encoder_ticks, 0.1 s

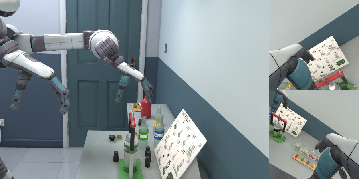R joints -1 65 59 129 79 -97 17, 432 -542 445, 0 0 -100, 100 0 0, 119, tips 21 -14 152, 30 130 154, 6 130 155. L joints 114 14 -91 96 56 -86 87, 735 -159 360, 3 0 -100, -100 -4 -3, 119, tips 21 12 152, 30 -126 154, 5 -128 154. Torso joints 510. Base. Camera 658 -1318 702, 7 97 -25, 100 -6 4
2032,2785,2714,3517,2945,939,2240,119,21,-14,152,30,130,154,6,130,155,3344,2205,1008,3145,2688,1069,3034,119,21,12,152,30,-126,154,5,-128,154,510,0,0,2048

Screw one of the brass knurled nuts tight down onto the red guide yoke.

2033,2787,2714,3518,2946,939,2243,119,21,-14,152,30,130,154,6,130,155,3347,2241,1001,3169,2688,1060,3055,101,21,2,153,30,-115,154,5,-117,154,510,0,0,2048
